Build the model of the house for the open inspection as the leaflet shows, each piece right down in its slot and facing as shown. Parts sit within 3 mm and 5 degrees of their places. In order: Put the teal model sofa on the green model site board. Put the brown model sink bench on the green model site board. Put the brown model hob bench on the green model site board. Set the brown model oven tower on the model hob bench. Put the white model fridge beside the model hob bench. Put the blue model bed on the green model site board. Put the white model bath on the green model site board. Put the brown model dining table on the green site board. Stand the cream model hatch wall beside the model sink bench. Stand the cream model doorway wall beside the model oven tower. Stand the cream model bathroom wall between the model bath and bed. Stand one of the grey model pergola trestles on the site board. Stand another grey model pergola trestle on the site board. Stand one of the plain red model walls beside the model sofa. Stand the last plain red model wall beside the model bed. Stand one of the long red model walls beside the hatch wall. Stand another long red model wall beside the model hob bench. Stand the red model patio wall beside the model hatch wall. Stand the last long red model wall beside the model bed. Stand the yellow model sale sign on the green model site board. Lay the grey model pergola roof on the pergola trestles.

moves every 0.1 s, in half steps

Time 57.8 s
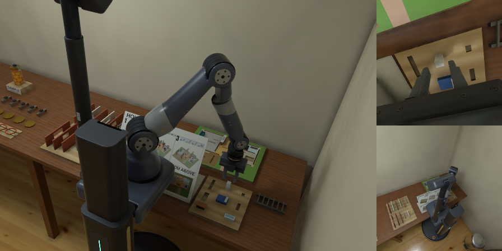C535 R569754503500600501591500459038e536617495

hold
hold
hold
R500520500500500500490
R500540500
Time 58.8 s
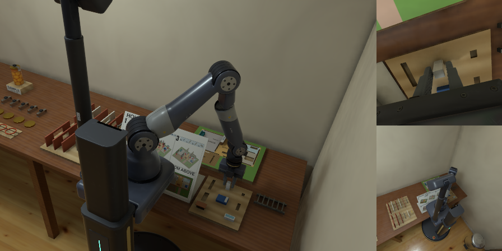C535 R569763503501600500591499459028e542624497

R497498499500500500472
hold
hold
hold
R500498500
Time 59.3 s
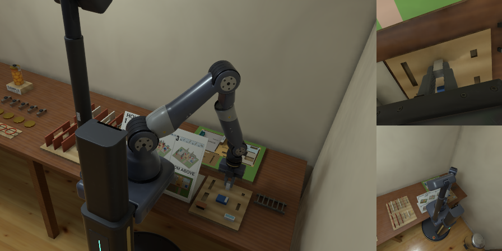C535 R569763503501600500591499459017e542624497

R500486500
R500468500
R497440499
R497418504
R503416530
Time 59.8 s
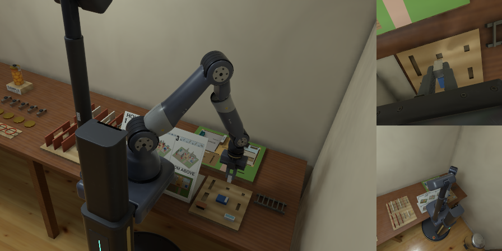C535 R569749504501600500591499459017e534615495

R509432560
R512460587
R516484603
R517496611
R518500613
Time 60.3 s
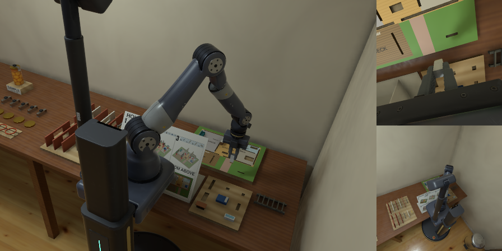C535 R574741530501600499591499459017e528613507

R518500609
R518500609
R516500609
R517500611
R516498609
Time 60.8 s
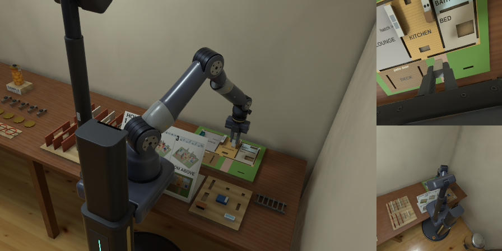C535 R579741560500600500591499459017e530623522

R516498609
R518498609
R518502609
R516516603
R514534591
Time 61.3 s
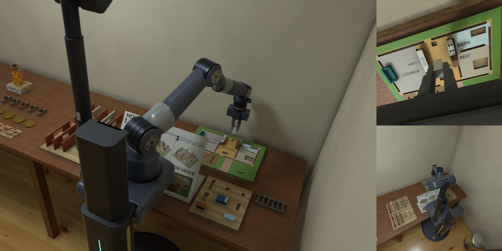C535 R584744589500600499591500459017e531639537

R509552556
R503564521
R502552499
R501532497
R499514498
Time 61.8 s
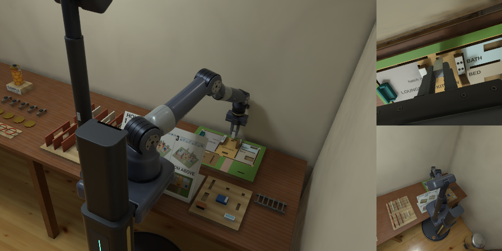C535 R585756594500600500591500459017e534653542

R499504498
hold
hold
R499504498502500499500
R499510498
R499512498
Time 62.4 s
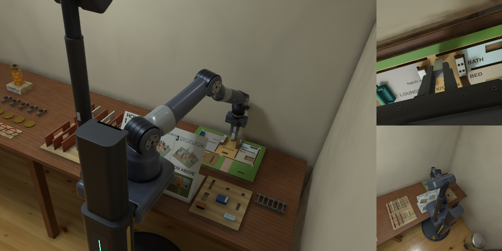C535 R585758594501600501591500459017e534654543

R499510498
R499510498
R499510498
R499510498
R499508498
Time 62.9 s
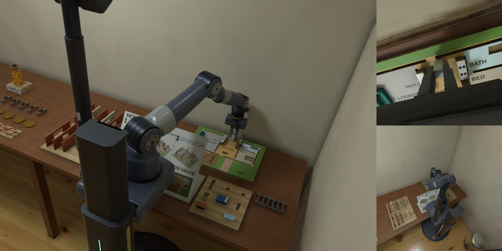C535 R585761594501600501591500459017e534656543

hold
hold
R499502498500500500511
hold
hold
hold
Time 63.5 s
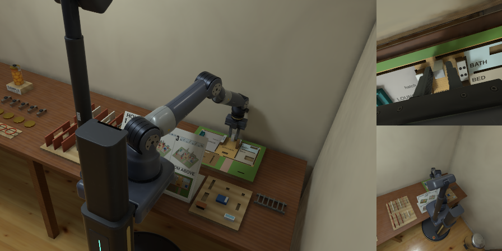C535 R585762594501600501591500459028e535657543

R499486498
R499468498
R498448486
R490436460
R484444434500500500540
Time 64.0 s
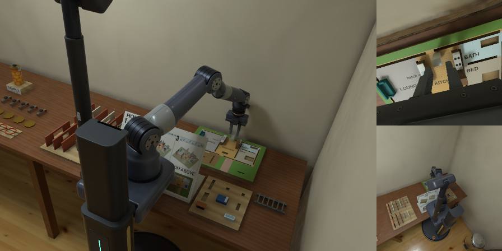C535 R584752590501600501591500459028e533647540

R480468412500500500540
R479490399500500500540
R477496396500500500533
R477498396
R478498398
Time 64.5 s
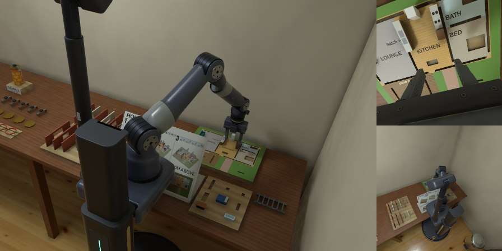C535 R578748564501600501591499459064e531629527

R478498398498500501500
R478498398
R477500396
R478500398
R478498398
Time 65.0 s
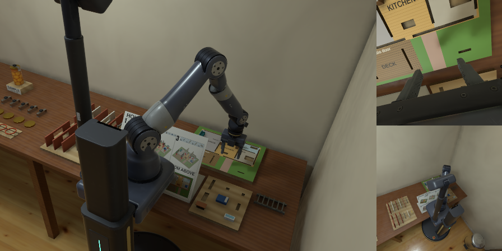C535 R572748537501600501591499459070e531619513

R477498396
R478498398
R479500399
R478500398
R478502398
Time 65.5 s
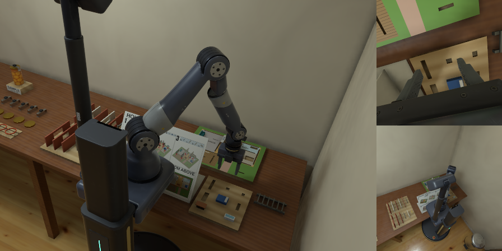C535 R566748509501600501591499459070e531613498

R477508400
R479520404
R482534420
R488546446
R493546472
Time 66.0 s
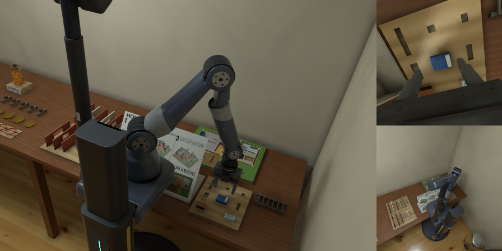C535 R561755486501600501591499459070e537616484

R498534487
R500520496
hold
hold
hold
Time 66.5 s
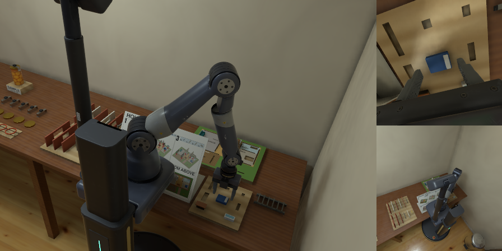C535 R561761484501600500591499459070e540620484

hold
hold
R499500503
hold
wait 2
R500518500500500500490
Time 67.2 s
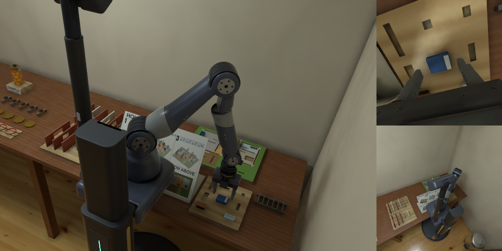C535 R561761485501600500591499459070e541620484

R500534500
R498536501
R498528501
R498516501
R500504500
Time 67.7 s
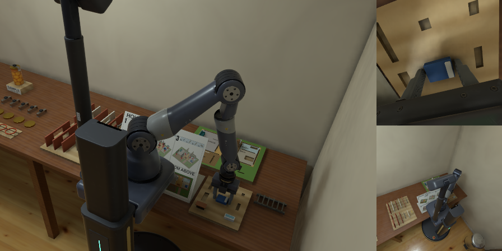C535 R561768485501600500591499459060e546626484

hold
R500498500500500500460
R500500500500500500460
R498500501500500500460
R497500499500500500460
R497498499500500500490
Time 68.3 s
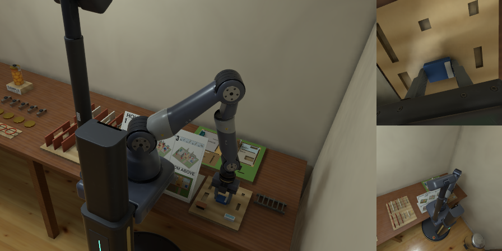C535 R561768485501600500591499459049e546626484

R500486500500500500490
R502472504500500500490
R509458518
R520452537
R534466563
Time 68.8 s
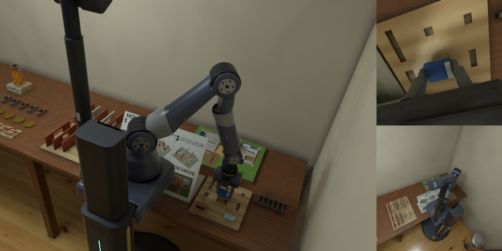C535 R563760489501600500591499459049e541620487

R547486584
R552498595
R552500595
R553498594
R553498594
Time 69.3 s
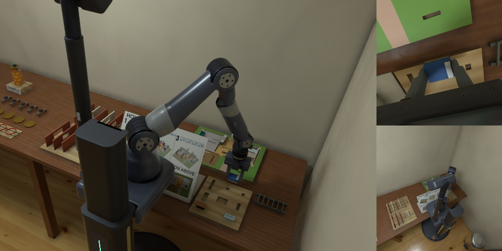C535 R577759513500600500591500459049e541624502

R552500595
R552500595
R552498595
R553498592
R553500592
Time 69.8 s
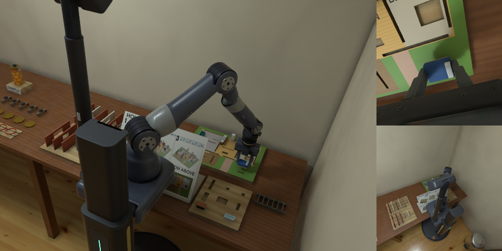C535 R592758539500600500591500459049e543635515

R550500591
R542502580
R534504562
R521512534
R505518511
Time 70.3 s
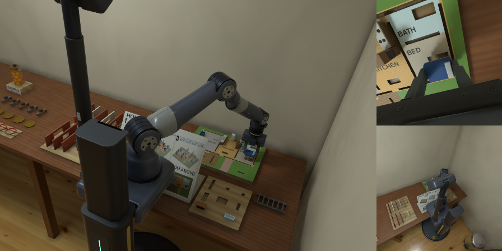C535 R603760558500600500591500459049e546648524

R500512500
hold
hold
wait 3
R496498497
hold
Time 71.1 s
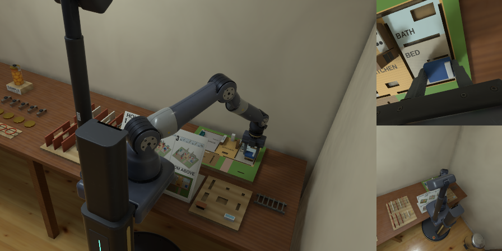C535 R603762558501600500591500459049e546649524

hold
R499498498
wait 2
R499504498
R499510498
R499512498
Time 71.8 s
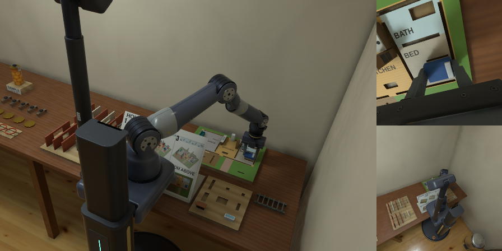C535 R603764558500600500591500459049e547650524

R498510501
R498508501
R499508498
R499510498
R497510499
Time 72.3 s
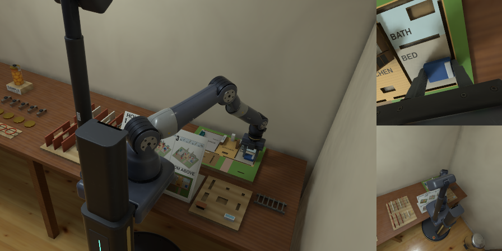C535 R603767558501600500591500459049e547652525

hold
hold
R499502498500500500511
hold
hold
hold
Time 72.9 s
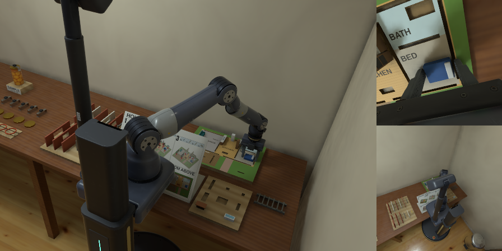C535 R603767558501600500591499459060e547653525

R497486499
R496464497
R491454476502500499500
R477460438504500498500
R467474407505500497504
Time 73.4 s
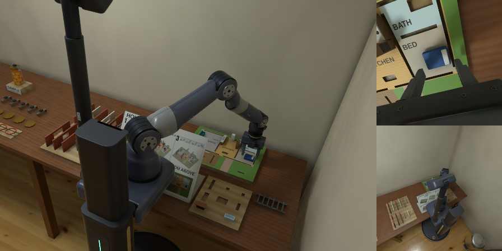C535 R600760552501600502591499459060e545643521

R463488398505500497500
R462498396505500497500
R462500396506500499500
R461498394506500499500
R461498399505500497500
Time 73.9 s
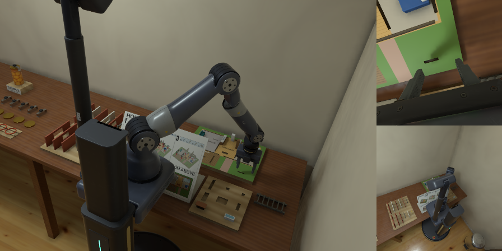C535 R590758524504600508591500459064e544629505

R461500399505500497500
R463500398505500497500
R461498394505500497500
R462498396505500497500
R462500396505500497500
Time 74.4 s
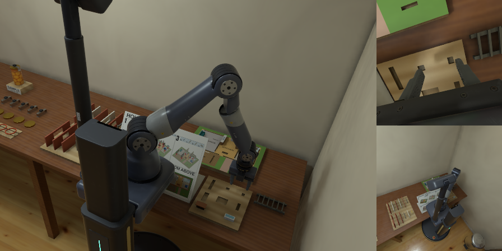C535 R580758496507599513591499459064e543623486

R463498398505500497500
R461498399505500497500
R462498401505500497500
R464502406504500498500
R471504421502500499500
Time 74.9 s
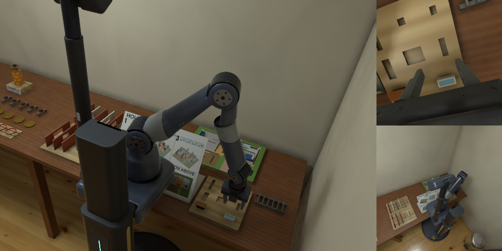C535 R570758468509598518591499459064e539620464

R480510443
R487514468
R494514487
hold
hold
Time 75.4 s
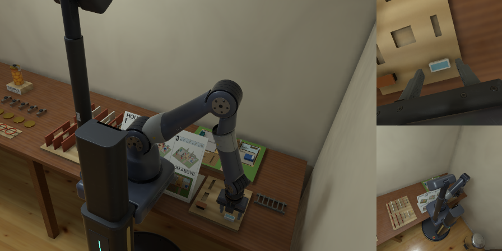C535 R566761460509598518591499459064e539623457

hold
hold
hold
R499500503
hold
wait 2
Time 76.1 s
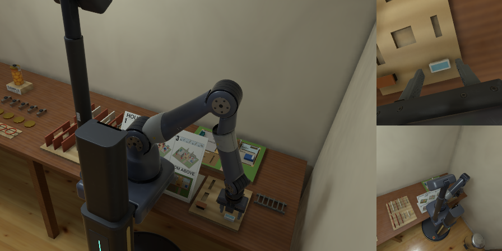C535 R566761460509598518591499459064e539623457

R500516500500500500490
R500530500
R501532502
R498524501
R498514501
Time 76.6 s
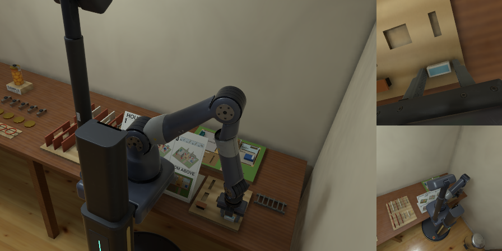C535 R566768460509598518591500459054e543628456

hold
hold
R498498501500500500460
R498498501500500500460
R500500500500500500460
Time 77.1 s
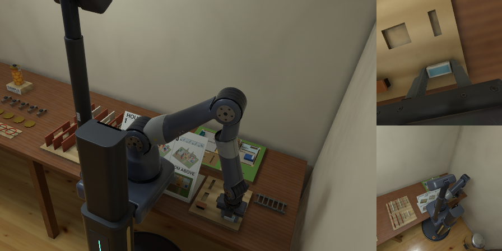C535 R566768460509598518591500459044e543628456

R500500500500500500460
R500498500500500500490
R500486500500500500490
R500472504500500500490
R506456522
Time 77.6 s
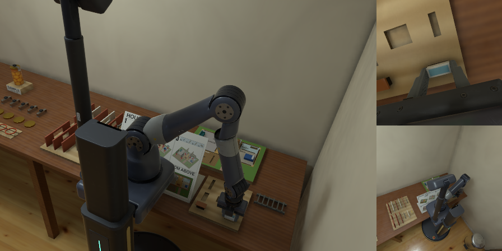C535 R567765460509598518591500459043e542626457

R514446544
R525456572
R532476591
R536492600
R537498602
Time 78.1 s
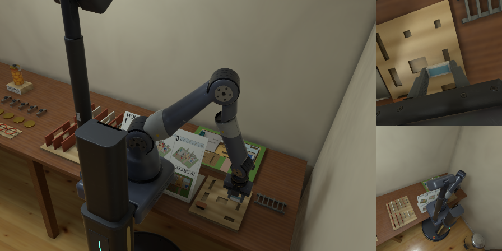C535 R574756480509598518591500458043e540620473

R537500602
R536500600
R536500600
R537498602
R539498601
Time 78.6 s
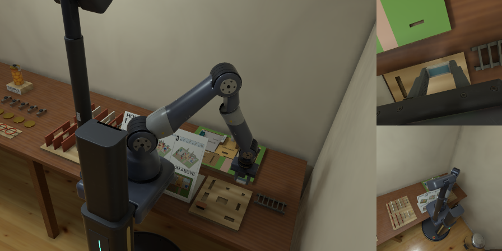C535 R585757507509598518591500459043e543623491

R538498599
R537500602
R537500602
R536498600
R536496600
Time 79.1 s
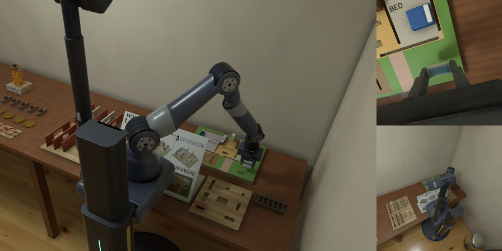C535 R595757535509598519591500459043e544630507

R536498600
R539498601
R538498599
R535498598
R535500596
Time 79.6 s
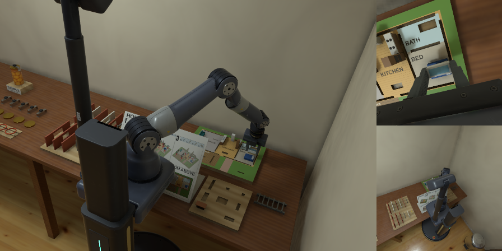C535 R606756562508598519591500459043e545643521

R535502592
R529508575
R520516557
R511520532
R503520512
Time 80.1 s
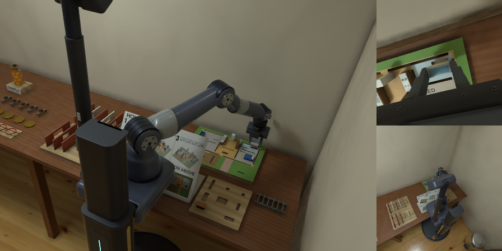C535 R613760580508598519591500459043e547660529

R500512500
hold
hold
hold
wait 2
R498496496
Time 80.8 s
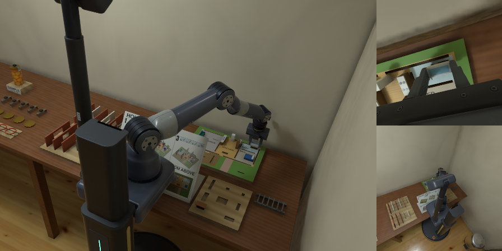C535 R613762581509598519591500459043e547661529

hold
R499498498
hold
hold
R499504498
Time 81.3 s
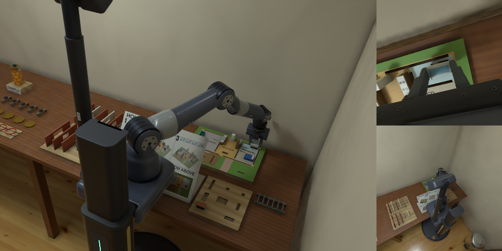C535 R613762580509598519591500459043e547661529

R499510498501500497500
R499512498
R499508498
R499508498
R499508498
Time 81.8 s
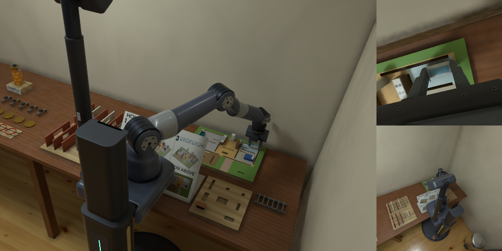C535 R613765580510598520591499459043e547663529

R497510499
R497510499
hold
hold
R499502498500500500511
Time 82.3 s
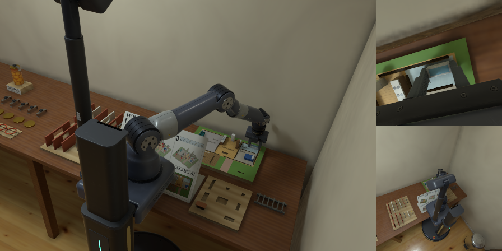C535 R613766580510598520591499459043e548664530

hold
hold
hold
R497488499
R496466497
R487450477498508501500
